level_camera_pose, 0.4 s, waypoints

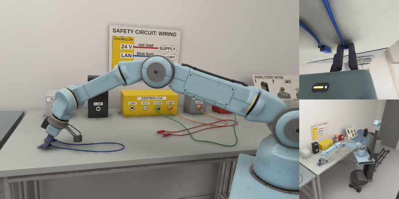R -350 391 774, -46 89 -3, 5 -1 -100, 14. Base. Camera 1230, 1 25 97, 100 -6 0
R412598444454589497505499400014 B500500500

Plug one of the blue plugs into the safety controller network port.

R412599443455589497505499400012
